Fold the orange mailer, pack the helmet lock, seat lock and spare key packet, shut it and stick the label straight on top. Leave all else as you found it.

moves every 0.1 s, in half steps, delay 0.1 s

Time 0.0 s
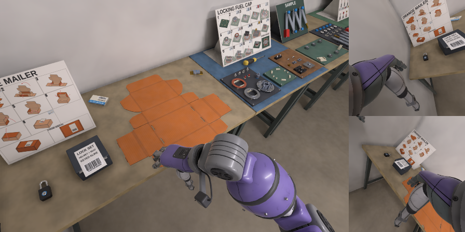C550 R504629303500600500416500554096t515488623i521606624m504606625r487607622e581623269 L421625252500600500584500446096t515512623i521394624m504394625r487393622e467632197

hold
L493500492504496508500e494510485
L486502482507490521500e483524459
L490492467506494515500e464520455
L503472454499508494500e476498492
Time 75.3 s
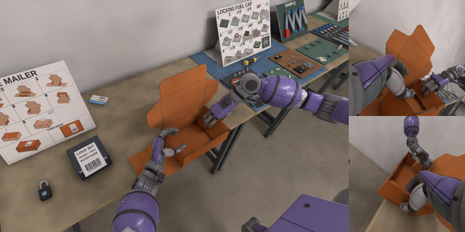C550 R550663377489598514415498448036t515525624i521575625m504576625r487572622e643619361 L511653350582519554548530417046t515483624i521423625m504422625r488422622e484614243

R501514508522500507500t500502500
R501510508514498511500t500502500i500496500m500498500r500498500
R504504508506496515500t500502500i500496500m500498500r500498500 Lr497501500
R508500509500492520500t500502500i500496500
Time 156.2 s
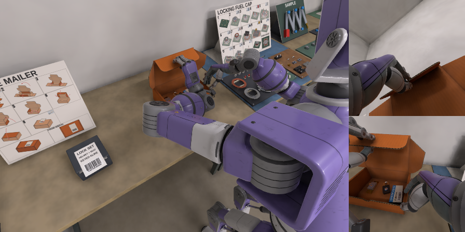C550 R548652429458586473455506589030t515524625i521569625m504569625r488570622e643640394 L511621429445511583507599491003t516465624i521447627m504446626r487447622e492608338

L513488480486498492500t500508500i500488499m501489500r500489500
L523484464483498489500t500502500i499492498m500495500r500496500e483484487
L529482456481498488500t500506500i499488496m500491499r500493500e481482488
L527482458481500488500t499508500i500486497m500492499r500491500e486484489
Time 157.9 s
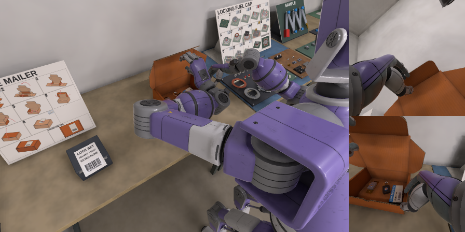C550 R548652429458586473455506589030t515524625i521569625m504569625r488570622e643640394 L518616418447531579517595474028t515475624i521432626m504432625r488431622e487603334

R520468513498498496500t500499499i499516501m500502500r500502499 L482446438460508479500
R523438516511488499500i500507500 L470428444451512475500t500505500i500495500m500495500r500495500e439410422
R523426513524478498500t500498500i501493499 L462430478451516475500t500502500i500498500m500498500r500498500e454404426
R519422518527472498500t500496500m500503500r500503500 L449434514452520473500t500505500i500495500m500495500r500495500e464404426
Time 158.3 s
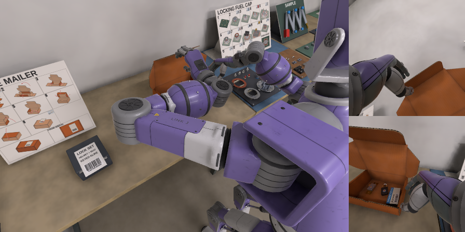C550 R551643431460588475450502587039t515523624i520583627m504571625r488572621e645637398 L514606409459558570527581449036t515478624i521428626m504428625r488427622e478593323

R510422523527470498500t501494500i500496499m500506500r500505500 L435444538455522470500t500502500i500498500m500498500r500498500e476414433
R496424528527470498500i500500499 L420460554458526470500t500506500i500494500m500494500r500494500e486432446
R487430533524470498500t500498500m500502500r500502500 L413478559462532471500t500502500i500499500m500499500r500499500e496448469
R478440538520468498500t500496500i500503500m500503500r500504500 L410500554468534473500t500506500i500494500m500494500r500494500
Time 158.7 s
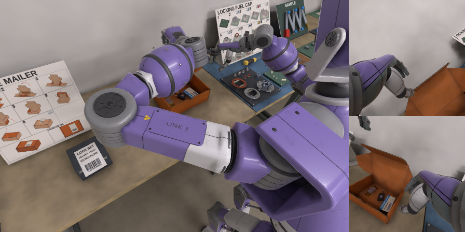C550 R553627437466593486433487573044t515517624i521576625m504576625r488576621e646628406 L501597417484584551529554421045t515483624i521423626m504423625r488422622e473575310

R471450541517470498500t500499500i500501500m501500500r500501500 L414518545474534478500t501500500i501500500m500499500r500499500e502494507
R464458543516472499500t500495500i500505500m500505500r500505500 L419536536478534480500t500505500i500495500m500495500r500495500e504512521
R460468545513474500500 L427550522479536484500t500506500i500495500m500495500r500495500e505530532
R456476550511472499500t500497500i500502500m500503500r500503500 L432562513480540487500t500503500i500498500m500498500r500498500e509544540
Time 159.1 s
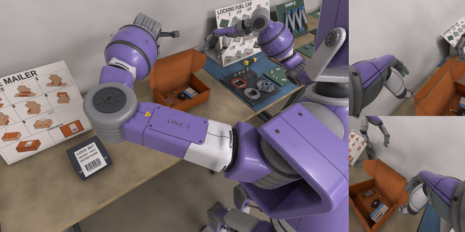C550 R546617446470595490418480554051t515514624i521580625m504580625r488580621e639620413 L485601425510593535514533407052t515486624i521419626m504419625r488418622e473571310

R450484555508470499500t500496500i500504500m500504500r500504500 L442570503485544491500t500506500i500495500m500495500r500495500
R445492558504468501500t500497500i500503500m500503500r500503500 L457568497488544493500t500503500i500497500m500497500r500497500
R446504554500466503500t500494500i500506500m500505500r500505500 L476550494492528497500t500504500i500496500m500496500r500496500
R456516544500470503500t500496500i500504500m500504500 L492526497
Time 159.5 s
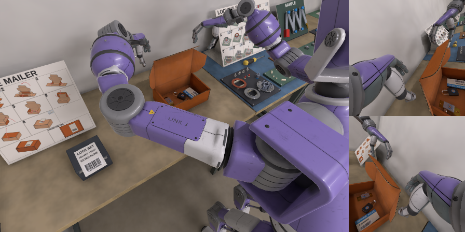C550 R536614457473596487408479533059t515510624i521584625m504584625r488585621e625612418 L474614424525595519487523403063t515492624i521414626m504414625r488413622e476581321

R475514526500482503500
L498502499
hold
hold
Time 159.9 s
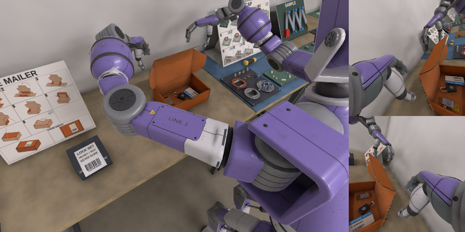C550 R531616461473595484405477522066t515507624i521587625m504587625r488587621e615606420 L473616424524595518485522404066t515493624i521413626m504412625r488412622e477583322

hold
hold
R500502500 L501500498
L502500497
R500502500
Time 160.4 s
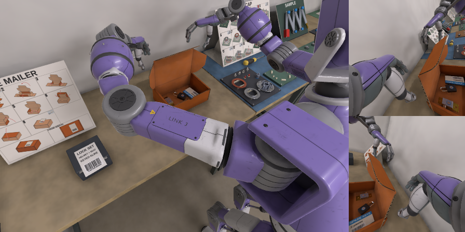C550 R531616462473595484405477523066t515507624i521587625m504587625r488587621e615606419 L474616424524595518485522404066t515493624i521413626m504412625r488412622e477583322

hold
L500500500
hold
R497514498 L504514501
R491534493 L509534505500502500500
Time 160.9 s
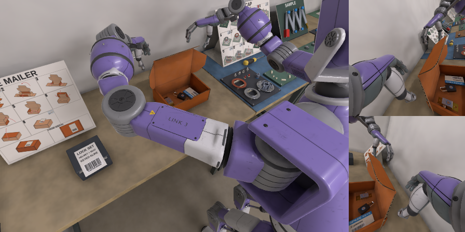C550 R531616462473595484405477523066t515507624i521587625m504587625r488587621e615606419 L474616424524595518485522404066t515494624i521413626m504412625r488412622e477583322

R487544485 L518544503
R489538479 L523538500
R493524469 L528524494
R497510462 L536510490e492498478
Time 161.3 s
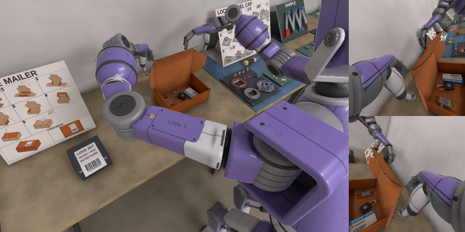C550 R529625458474595484405477523066t515507624i521587625m504587625r488587621e616611418 L478624424524595518485522404066t515494624i521413626m504412625r488412622e477587321

R494502462 L537502491e492492481
R489500466 L538500497501500498500e496494489
R487502467500500503500 L534502499504502498500
R492506468501498508500t502501500 L532508495508504499500t502499500
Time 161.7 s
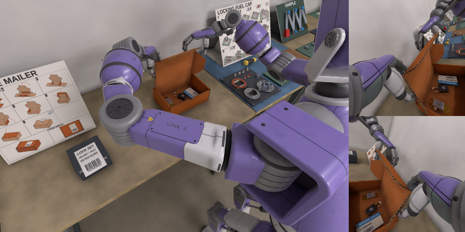C550 R527625450473595485405477523067t513505624i521587625m504587625r488587621e618616416 L486625423525595519485523404067t513495624i521413626m504412625r488412622e475586318

R504516465505494516500t503502500 L529516482517506498500
R519524462508488526500 L527524468526510495500t503498500
R529532459508486532500t504503501 L527532458534514496500
R529534459510486533500 L526534457535514497500t503497501
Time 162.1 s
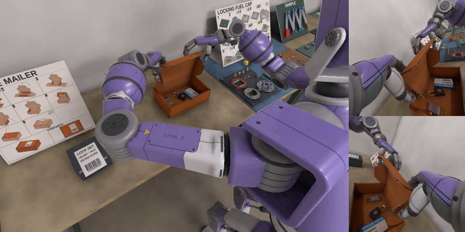C550 R529629443461591487408463516067t513505624i521587625m504587625r488587621e624623412 L492629418528591531479537409067t513495624i521413626m504412625r488412622e474591310

R528536464513486533500 L523536460534516499500t503498501
R527542465517484531500 L521542463534516501500t503498500
R523544470519482528500 L519544466535516507500t502498500i500499500r500502500
R519544472522482527500 L518544471533516510500t501494500i500502500m500502500r500505500
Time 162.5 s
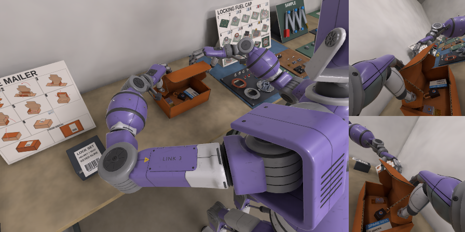C550 R534636435442581491418442501066t515506625i521588625m504587625r488587621e635635402 L497636411531581549470558424066t515494624i521412626m504412625r488412622e475605298

R513534480517488521500i500499500 L513534480525512507500t500494500i500504500
R506518489 L507518491513506503500t500494500i500505500m500503500r500504500
Lt500494500
R500502500i500498500 Lt500495500m500502500r500502500
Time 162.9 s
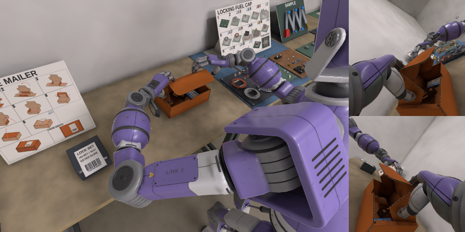C550 R536641432434575494426433489067t516506625i521588625m504587625r488587621e638641394 L499641407531575559462567436062t515491624i521413626m504415625r488417622e480616292

Lt500497500i500502500r500502500
Rt501500499i501500500m500501500r500502500 Lt500499500
R500504500499500504500t501498499i501502500m500503500r500504500 Li500501500r499500500
R500508503500498510500t501500499i500500501m500501500r500501500 Lt501500500i501500500m500499500r500499500
R500514503499498512500t501495500i500505500m500505500r500504500 L494492498t501500500i500499500r500498500e493488499
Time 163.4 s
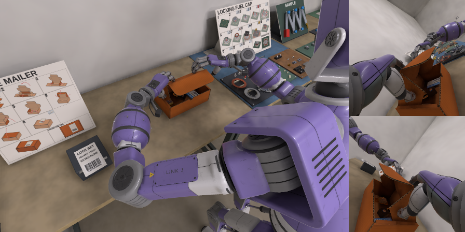C550 R536641432432573493427432490070t515505624i521589625m504589625r488590621e638642393 L499641407531575559462567436062t514492624i521413626m504416625r487419622e480617292

R499516502497498513500t501498500i500501500m500499500r500499500 L488478496r500496500
R499514502499498514500t501494501i500504500m500504500r500504500 L486456492497492500500t501495500i500502500m500502500r500501500
R500514503500498513500t501494500i500504500m500504500r500505500 L486436489492482501500t501490500i500505500r500498500
R499510502500498510500i500504500r500505500 L489444491494480501500t501490500i500505500m500503500
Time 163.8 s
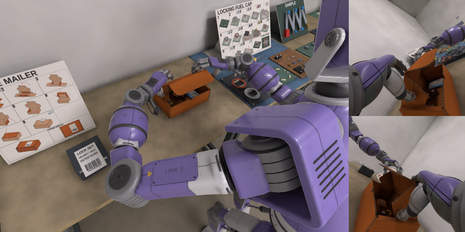C550 R536643433426567492434426489077t516500624i521594625m504591625r488591621e636644391 L497636407530575559463566434062t515491624i521413626m504416625r487417622e478612291

Rt500494500 L495474496t500503500i500501500m500499500e500498487
R497508500t499493500 Le514536498
Rt499492499i500499500 Le520548503
Rt499491498 Le521548506
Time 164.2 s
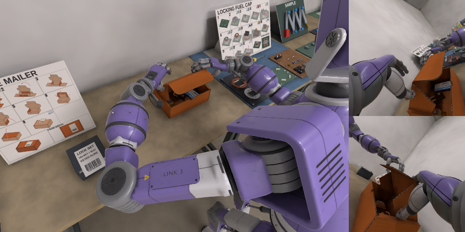C550 R536643433423564491437423489079t517502625i521598625m504595625r488596621e635645390 L496629405525577559469564430056t515488624i521416626m504417625r487415622e477609288

Rt499493499m500499500r500498500 Le524550508
R499508502t499500500i500496501m500498500r500495500 Le529552512
Rt499502500i500495501 Le533554516
Rt499501500i500496501 L500500500497498500500t500498500i500501500m500502500r500502500e535552517
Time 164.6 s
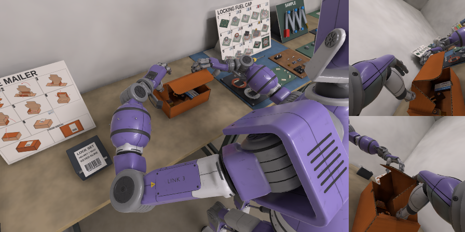C550 R536644433424564491437423489078t516502625i521598625m504594625r488594621e635645390 L495629405525577559469564430059t515490624i521416626m504416625r487415622e482620289

R497508500t500499500i500498500m500501500r500501500 L513482490493484499500t500496500m500501500e522532497
R497508500500498503500t500498500i500501500r500503500 L530460478487466500500t500499500r500501500e511514476
Rr500503500 L550456471486454499500t500498500i500501500m500501500r500503500e511514476
R498506499499500502500m500501500 L564468473487450497500t501487499i500507499m500504499e524530501
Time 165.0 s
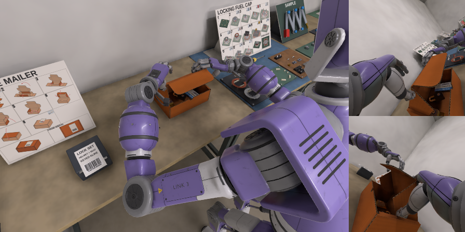C550 R536644433423563491438423488076t517505626i520598625m504594625r488593621e635645390 L498625403518580557478560423056t515488624i521417626m504417625r487417622e487627289

L571484487488450496500t500498500i500503500m500503500
Rt500496500 L569496503489450494500t500493500i500505500m500503500
Ri501498500 L564508529489448491500t499505500i500499500m499500500
Rt500495500 L554514554489450491500t500504500
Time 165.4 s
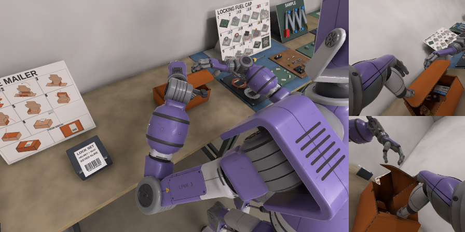C550 R536644433423563490438422489077t516505626i520599625m504595625r488594621e635645389 L512621399500585553509553416046t515482624i521421625m504421625r488420622e495637295

Rt501494499 L537510547492468494500
hold
Rt500493499 L502502504499498502500m501500500
Rt500492499 L499502502
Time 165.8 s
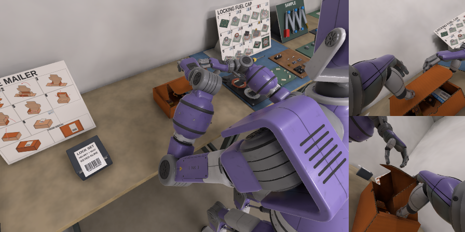C550 R536644433423563490438422489077t517505626i521599625m504595625r488594621e635645389 L520623407492587548532548418050t515486624i521420625m503420625r488420622e507643313

hold
R499508502t501492499i500498501
Rt501491499
L499506502
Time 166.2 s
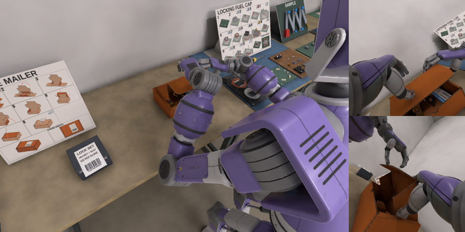C550 R536644433423563490438422489077t517504626i521598625m504595625r488594621e634645389 L520623407492587548532548418051t515486624i521420625m504420625r487420622e507643313

Rt500490499 L498522503
L498536503
L498540503
Rt500489498 L497542508
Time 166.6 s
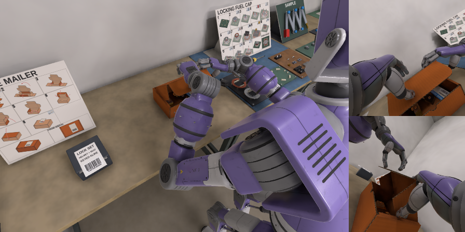C550 R536644433423562490438422489077t516504626i521597626m504595625r488594621e634645389 L519628407492587548532548418050t515485624i521420625m504420625r488420622e508644310

Ri500500499 L495542509
L491540511
Rt501488498 L489540514
L491538515i500501500
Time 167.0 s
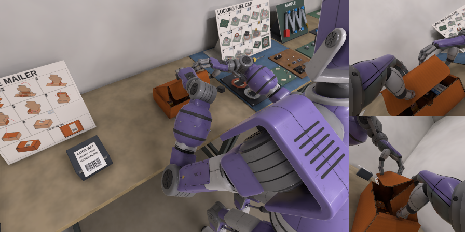C550 R536644433423563490438422489077t516504626i521597625m504595625r488594621e634645389 L518636409492588548532548418051t516486624i521420625m504420625r487420622e510646306

L492538514504502501500
Rt501487497 L495536506509502502500t499498500r500503500
L501538496508502503500t500491499i500504500m500502500r500506500
L505534491506502502500
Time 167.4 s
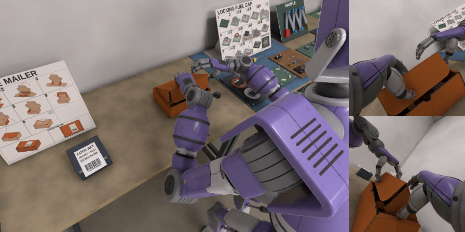C550 R536644433423562490439422489078t516503625i521597625m504595625r488594621e634645389 L517643411492586551531551419052t516487624i521420625m504420625r488421622e511648302

Rt501487498
Rt501487498 L500510500t499494500i500504500
hold
Rt501487498
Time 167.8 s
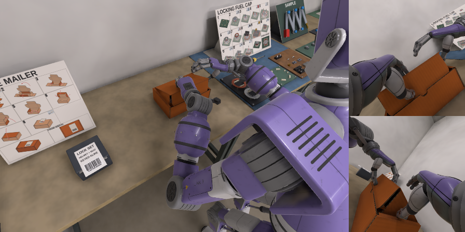C550 R536644433422562490439422489078t516503625i521597625m504595625r488594621e634645389 L518646409491584553530553420049t516485624i521420625m504421625r487424622e513649298

Rt501486498 L498504503
L500506500497500500500t500496500i500502500m500501500r500501500
L502510494496498505500t500499500i500501500m500501500r500501500
R503506502 L504514488494498508500t500501500i500499500m500499500r500499500
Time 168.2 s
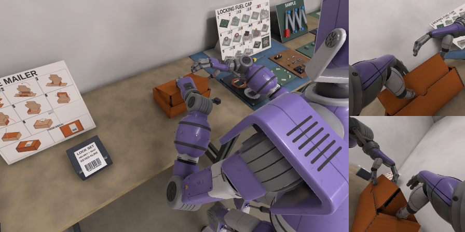C550 R536644433422562490439422489078t516503626i521597625m504595625r488594621e634645389 L518646409491585553529553420049t516485624i521420625m504420625r487423622e513649298

R509492507 L507514485492498507500t500503500i500499500m500499500r500498500
R524470511t501485497 L509514482492500507500t500502500i500501500m500501500r500500499
R543446513 L510518480494500505500t500502500i500502500m500501500r500500499
R554436509t499503500i500500501m500502500r500503500 L512522481495498504500t500506500i500497500m500496500r500494500e503502482
